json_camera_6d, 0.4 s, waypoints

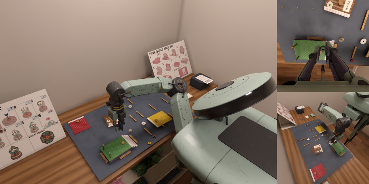R -105 191 1002, 0 80 60, 75 -40 53, 15. Base. Camera 1685, 1 -80 -60
{"arm": {"position": [-0.105, 0.191, 1.002], "rotation": [-0.662, -0.449, 0.601, 0.750, -0.395, 0.531], "gripper": 0.015}, "base": [0.000, 0.000, 0.000]}

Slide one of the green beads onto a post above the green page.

{"arm": {"position": [-0.176, 0.241, 0.933], "rotation": [-0.662, -0.450, 0.599, 0.750, -0.391, 0.534], "gripper": 0.011}, "base": [0.000, 0.000, 0.000]}
